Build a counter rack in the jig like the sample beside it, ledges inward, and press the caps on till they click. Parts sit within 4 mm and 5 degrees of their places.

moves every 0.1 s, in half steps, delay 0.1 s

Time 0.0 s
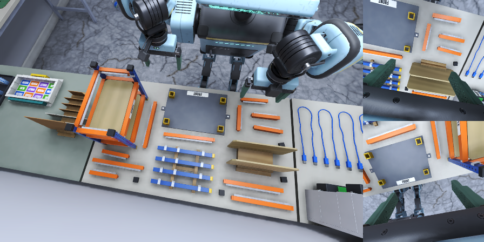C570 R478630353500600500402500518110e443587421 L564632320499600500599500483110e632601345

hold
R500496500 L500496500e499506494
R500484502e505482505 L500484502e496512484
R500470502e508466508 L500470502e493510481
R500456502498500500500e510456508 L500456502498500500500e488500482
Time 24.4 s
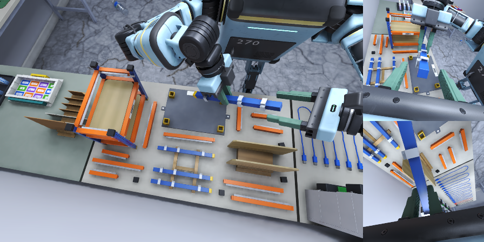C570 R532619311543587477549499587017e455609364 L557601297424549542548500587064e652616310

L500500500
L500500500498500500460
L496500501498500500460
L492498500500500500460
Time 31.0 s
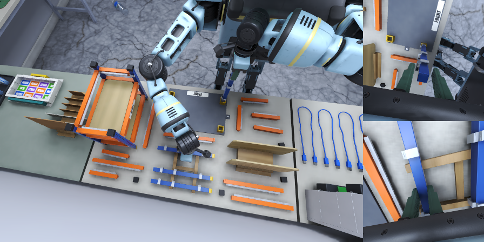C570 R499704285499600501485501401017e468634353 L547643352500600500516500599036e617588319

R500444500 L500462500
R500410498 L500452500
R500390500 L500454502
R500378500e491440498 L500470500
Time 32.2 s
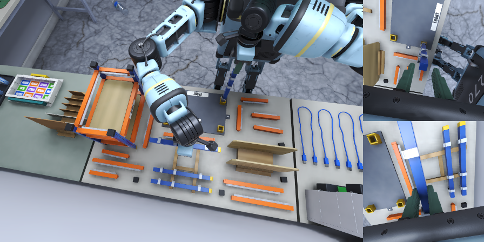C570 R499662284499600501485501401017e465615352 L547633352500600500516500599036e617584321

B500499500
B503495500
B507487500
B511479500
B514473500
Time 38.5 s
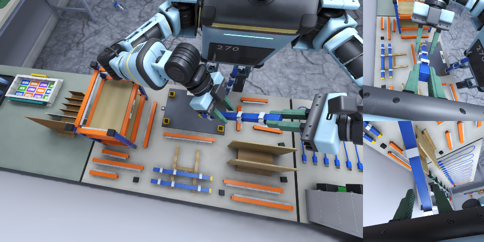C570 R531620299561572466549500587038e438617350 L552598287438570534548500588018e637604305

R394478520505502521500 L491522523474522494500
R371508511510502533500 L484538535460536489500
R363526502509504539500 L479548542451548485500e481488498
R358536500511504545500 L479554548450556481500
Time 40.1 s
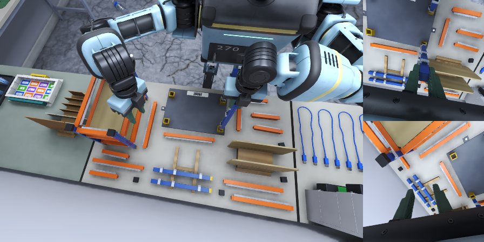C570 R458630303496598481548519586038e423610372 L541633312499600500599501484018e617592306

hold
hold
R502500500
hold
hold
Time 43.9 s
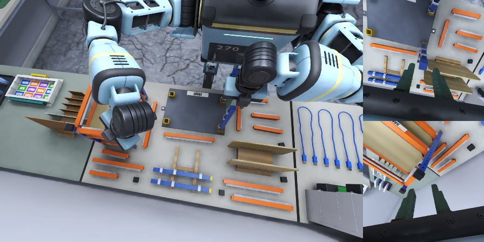C570 R437627286438578507546543422033e443582355 L541632312499600501599501485036e617592306

R474500478460556532500
R476514477457554533500
R476540477455552534500
R479574480460544528500
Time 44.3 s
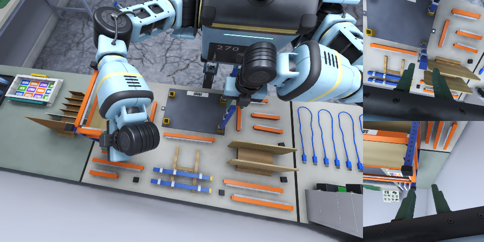C570 R432629281425565514499521402033e449585347 L541633312500600501599501485036e617592306

R484606485470530522500
R490626492483516514500
R495632497491506506500
R500634498
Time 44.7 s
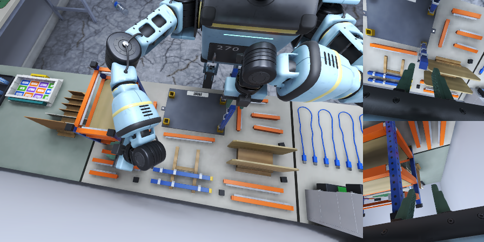C570 R429652279419556518479501402033e453598340 L541633312500600501599501485036e617592306

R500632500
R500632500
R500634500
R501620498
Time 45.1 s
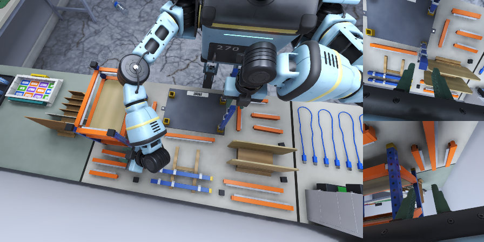C570 R428681278419556518479500402033e455614336 L541633312500600501599501485036e617592306

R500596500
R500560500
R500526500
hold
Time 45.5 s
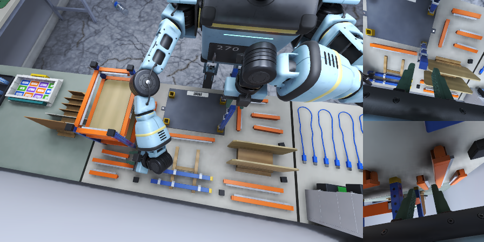C570 R428699278419556518479500402033e461629334 L541633312500600501599501485036e617592306

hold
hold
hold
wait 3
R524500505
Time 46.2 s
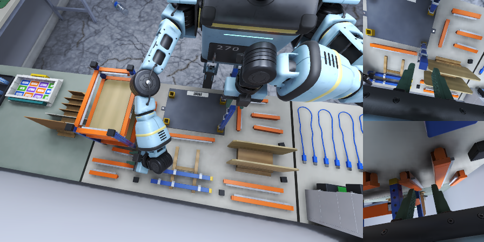C570 R428699278419556517479500402033e461629334 L541633312499600501599501485036e617592306

R547500507500502500500
R556504509
R548508511 L500500500
R515518511
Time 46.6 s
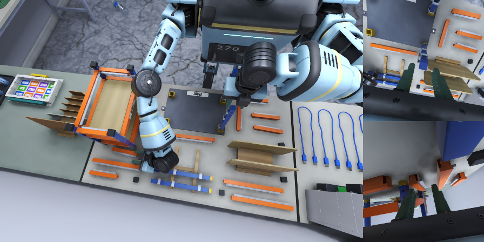C570 R436699279419556518478500402033e463629333 L541633312499600501599501485036e617592306

R482526509
R465528508
R467524508
R479514505
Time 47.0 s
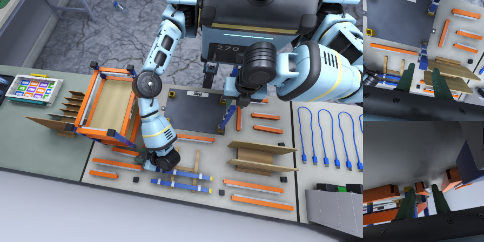C570 R435704282419556518478500402033e462631334 L541633312500600501599501485036e617592306

hold
hold
hold
R500500500500500500467 L500500500500500500528
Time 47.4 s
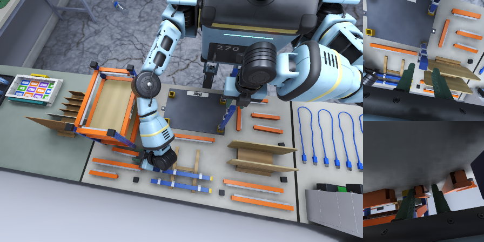C570 R433706282419556518478500402033e461632335 L541633312499600501599501485036e617592306

hold
hold
hold
hold
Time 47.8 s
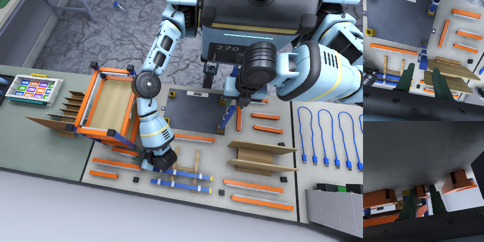C570 R433706282419556518478500402025e461632335 L541633312499600501599501485044e617592306

hold
hold
hold
R515490492
R541470482501500498500
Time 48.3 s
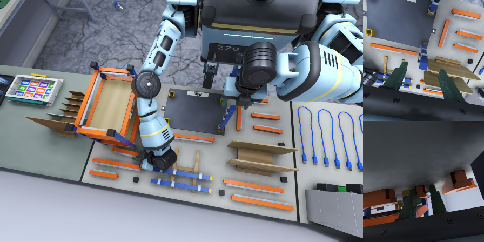C570 R433706282419556518478500402025e461632335 L541633312499600501599501485064e617592306

R562448477510492491500
R569432479528478481500
R566424484542464471500
R561422489549456465500
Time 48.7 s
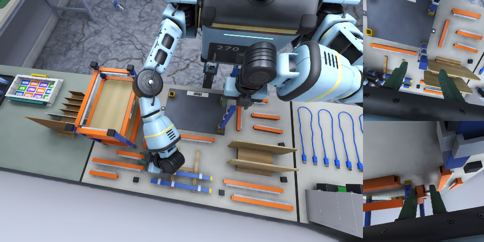C570 R444696278422560518486511402025e464626332 L541633312499600501599501485064e617592306

R556422493551450463500
R556422493548446462500e491438504
R558424492546444462500e497442505
R558424492542442463500
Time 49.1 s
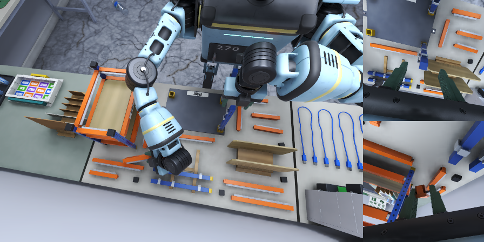C570 R457679276435574516528544414025e462612333 L541633312499600501599501485064e617592306

R558426494541440463500
R555424499537436464500
R555428507533434465500
R557428515530434464500
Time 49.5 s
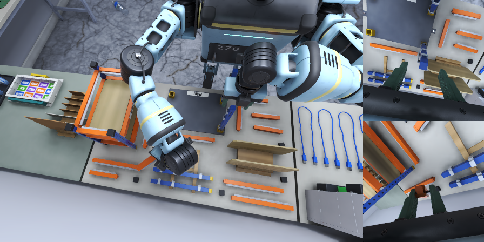C570 R469663275451586515572550453025e462603334 L541633312499600501599501485064e617592306

R557432523528434464500
R557432529524430465500e484456520
R555436538519430467500e479454524 L498492500497510505500
R556436546516428465500e474466527 L497478503495526514500
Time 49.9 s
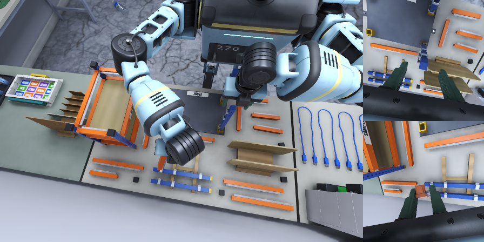C570 R482648279468594513595531505025e459594338 L541633312499600501599501485064e617592306

R557436550514426464500e472474527 L495466503491544523500
R555440550510426467500 L495458503487556530500
R555438550507428468500 L495450503483562533500
R558436552502426467500 L493446506477564532500
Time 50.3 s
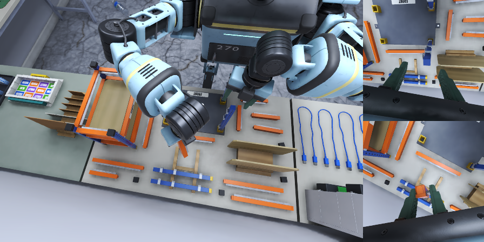C570 R494634289487599511582505557025e453588343 L540626313484599496589513456064e623593306

R558438552498426467500 L493448506473562531500
R556436552494426466500 L493446506468560530500
R556436552492426467500 L493448504466558529500
R556438552489426470500 L493448504461556528500
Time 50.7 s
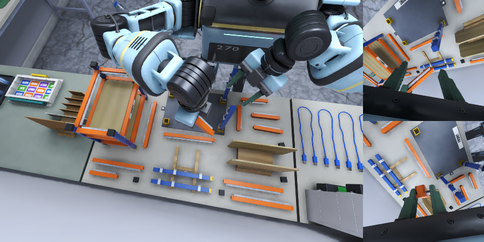C570 R506620300507599508538490592025e449587347 L539614314458590491555518418064e631596306

R553444547487434472500e497494505 L482470502465548525500
R542452537486446477500 L467504498473534517500
R527468524490466484500 L457532494486518510500
R511488510496486493500 L457544492495506503500
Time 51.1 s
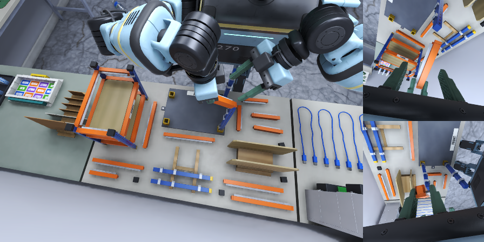C570 R518608310523597506488497599025e447586349 L535608314439578488521501402064e635600305

L469536493
L487516497
R500500500
hold
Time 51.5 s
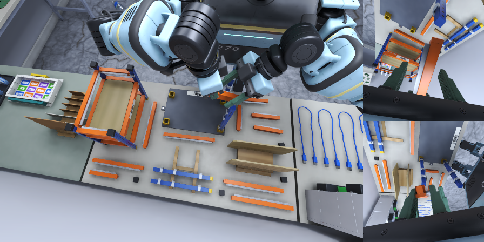C570 R519607312526596506482499598025e447586348 L528615313438577488519499402064e631605304

hold
hold
L497498497500502500460
L497496495498502500460
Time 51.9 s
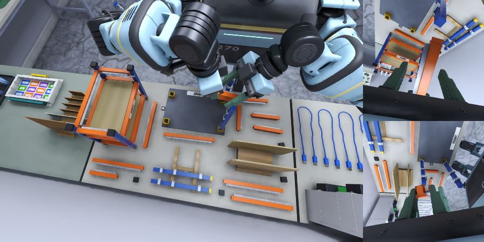C570 R519607312526596506482499598025e447586348 L528615313438577488519499402064e631605304

L497496497498500500460
L500498498500500500460
L500500500500500500471
hold
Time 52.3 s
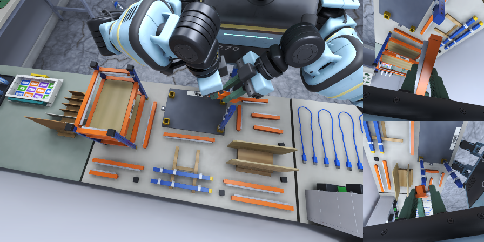C570 R519607312526596506482499598025e447586348 L528614312437577487518498402025e630604304

hold
R500500500500500500513
hold
hold
hold
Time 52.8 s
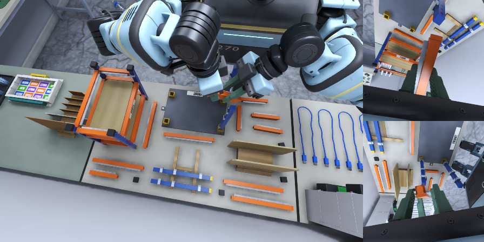C570 R519607312526596506482499598038e447586348 L528615312438577487518498402025e631604304

R498494500
R489464498
R472440494e505470511 L500500502502498500500e502492501
R436466489494500508500e481470533 L504506509513486493500
R400514485489500513500e452498547 L509516518523472486500
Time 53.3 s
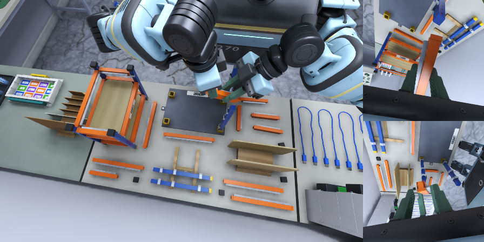C570 R516600311526596506482499598038e448583350 L528615313438577487519499402025e631604304

R380550482485502516500e438522550 L511524528532460480500
R378566480484502518500 L513526536536450477500
R382572481484502520500 L517528537535444473500
R383574483486502520500 L519528537532442472500
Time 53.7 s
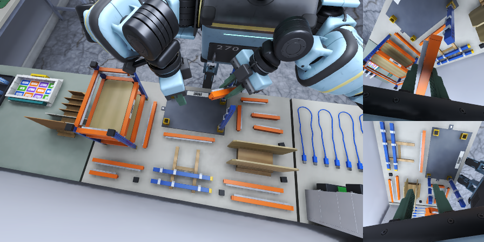C570 R492608308515599496483507598038e436586360 L530619318452587490546515413025e626599304

R383572483486502518500 L519526537530440472500
R385572483486502518500 L517526537526438473500
R404560484487500515500 L517524537522438472500e464466511
R429544488491500513500 L517524537518436471500
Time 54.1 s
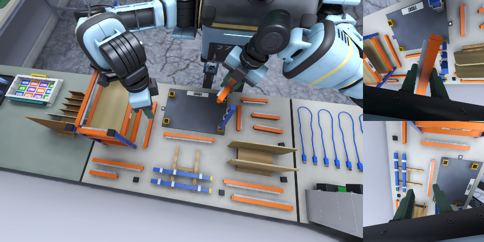C570 R467623304502599485482515597038e425597371 L534625326475597494582518446025e618594306

R461524493494500508500 L519524537513436470500
L519524535509438471500
L515518529506448474500
L511514522504460481500
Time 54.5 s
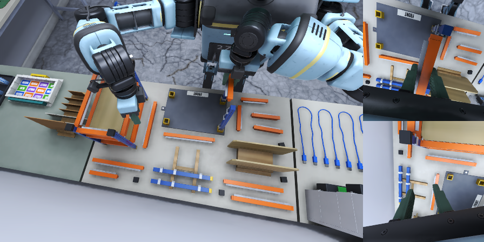C570 R457630303496598481481518596038e422601376 L538630334499600498600501491025e610588308

L507508513502478489500
hold
hold
hold
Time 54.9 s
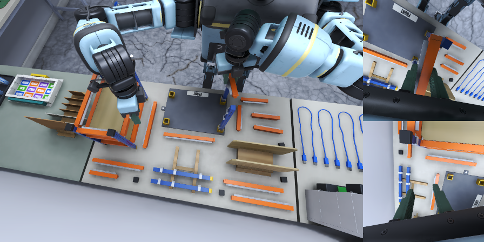C570 R457630303496598481481518596038e422601376 L540632337508600501599492510025e607586310

L498532500
L498568500
L500598500e497546486
Re497494505 L500614498e496556484
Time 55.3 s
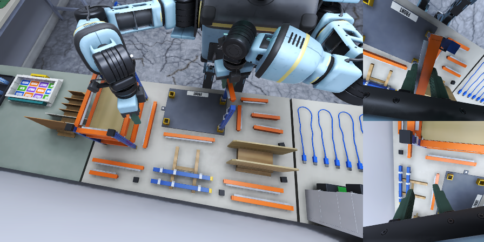C570 R458630303496598481481518596038e422601376 L540642337508600501599492510025e606590308

L500622500e494566485
L498620500e491562490
L500626500e490566492
L500616500
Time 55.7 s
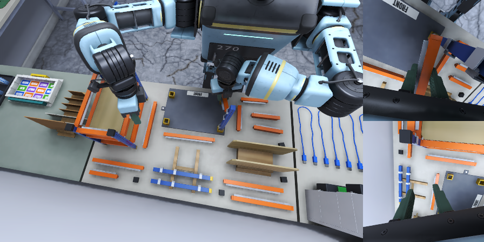C570 R458630303496598481481518596038e422600376 L539669337508600501599492510025e605603305

L500598500
L500572500
L500538500
hold
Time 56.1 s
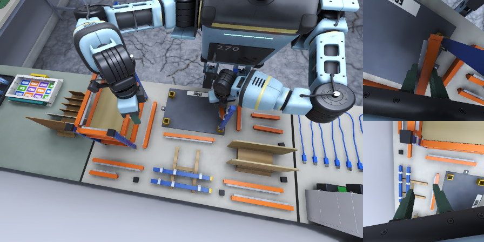C570 R458630303496598481481518596038e422600376 L540688337508600501599492510025e603615305

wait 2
L500500500
L498500492
L499500480
L501500477498506500500
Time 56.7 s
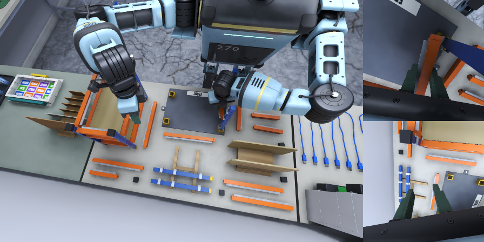C570 R458630303496598481481518596038e422600376 L539689336508600501599492510025e603616305

L506500482498512500500
L509500487500516500500
L511500493500520500500
L512500497500520500500
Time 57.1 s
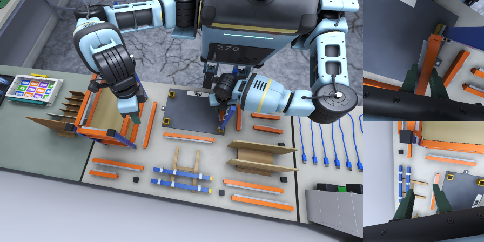C570 R458630303496598481481518596038e422600376 L540689332508600500600492502025e605616304

L512500499500520500500
L510500498500516500500
L506500499500512500500
L504500501500508500500
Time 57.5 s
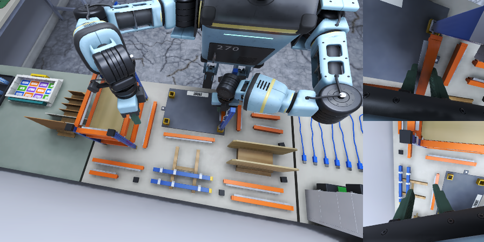C570 R458630303496598481481518596038e422600376 L543689332508600498599492488025e607615304

L503502503
L503504503
L500508502
L500514500
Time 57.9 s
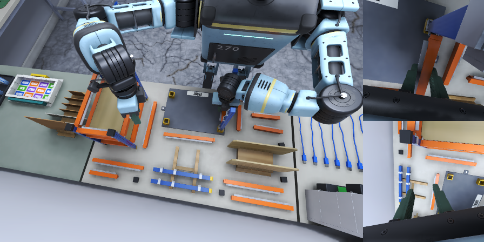C570 R457630303496598481481518596038e422600376 L543689332508600498599492485025e608615304

L498520500
L498520500
L500518500
L502512500
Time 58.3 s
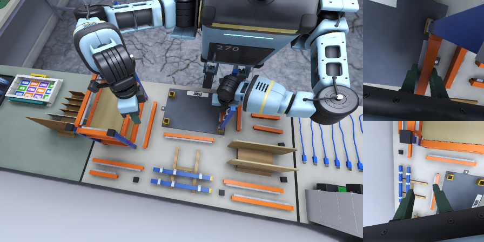C570 R458630303496598481481518596038e422600376 L543693332508600498599492485025e607618304

L500506498
hold
hold
hold
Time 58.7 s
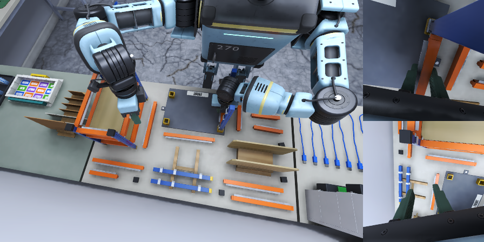C570 R458630303496598481481518596038e422600376 L543694332507600498599492485025e607618304

L502504500500500500514
hold
hold
hold
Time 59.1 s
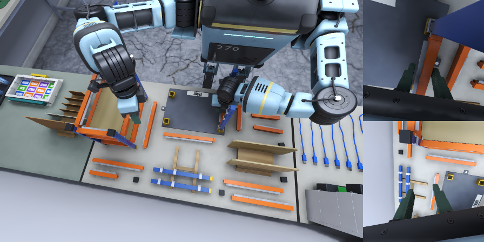C570 R458630303496598481481518596038e422600376 L543695332507600498599492485039e607619304

L496482499
L490454500
L484420502500500498500
L481394505e487434505
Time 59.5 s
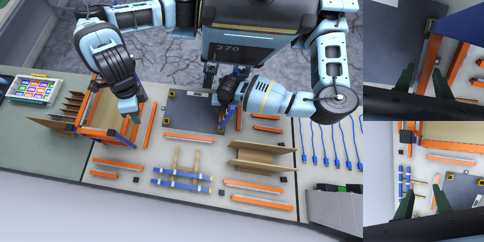C570 R458630303496598481481518596038e422600376 L542690332507600498599492485039e607616304

L483380504e492424508
L492374502
L500370500
L506372499
